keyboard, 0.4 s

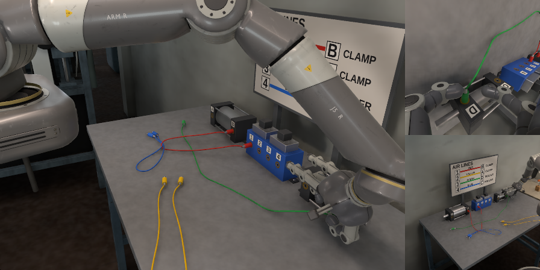R 290 502 643, -6 75 66, -36 -63 69, 30, tips 0 -28 157, 30 125 156, 0 26 160, -30 125 157. Base. Camera 560, 0 43 90, 100 0 0

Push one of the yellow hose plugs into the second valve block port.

> a69 r13 w51 k4 q15 l10 x1
